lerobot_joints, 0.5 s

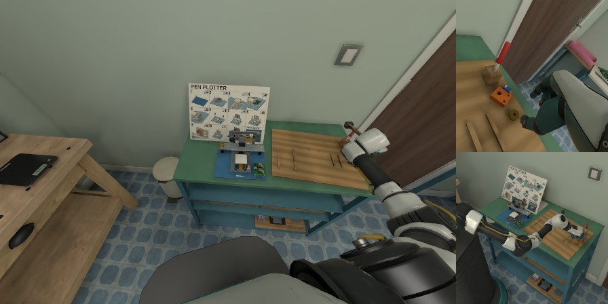R joints 2 59 72 13 -61 81, 380 -750 92, 11 -18 -98, 18 -96 19, 22, tips 15 22 124, 14 75 126, 6 43 74, -10 40 66, -21 39 60. Torso joints 358. Base. Head -15 48. Camera 80 -27 655, 62 -17 -76, -26 -97 0
{"j1.pos": 2.4, "j2.pos": 59.2, "j3.pos": 71.8, "j4.pos": 13.2, "j5.pos": -61.1, "j6.pos": 80.9, "grip.pos": 23, "thumb_x.pos": 15.0, "thumb_y.pos": 22.0, "thumb_z.pos": 124.5, "index_x.pos": 13.5, "index_y.pos": 74.9, "index_z.pos": 126.4, "middle_x.pos": 6.4, "middle_y.pos": 43.3, "middle_z.pos": 73.8, "ring_x.pos": -10.2, "ring_y.pos": 39.9, "ring_z.pos": 65.8, "little_x.pos": -21.4, "little_y.pos": 39.3, "little_z.pos": 59.7, "t1.pos": 357.8, "forward.pos": 0.0, "left.pos": 0.0, "turn_left.pos": 0.0, "pan.pos": -14.9, "tilt.pos": 48.0}

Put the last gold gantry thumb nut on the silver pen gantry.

{"j1.pos": 26.8, "j2.pos": 48.6, "j3.pos": 44.2, "j4.pos": 12.9, "j5.pos": -58.8, "j6.pos": 56.9, "grip.pos": 23, "thumb_x.pos": 14.9, "thumb_y.pos": 22.2, "thumb_z.pos": 124.5, "index_x.pos": 12.4, "index_y.pos": 74.4, "index_z.pos": 126.0, "middle_x.pos": 6.3, "middle_y.pos": 43.8, "middle_z.pos": 73.6, "ring_x.pos": -10.3, "ring_y.pos": 40.6, "ring_z.pos": 65.0, "little_x.pos": -21.2, "little_y.pos": 39.3, "little_z.pos": 59.8, "t1.pos": 357.8, "forward.pos": -0.1, "left.pos": -0.1, "turn_left.pos": 0.0, "pan.pos": -14.9, "tilt.pos": 48.0}
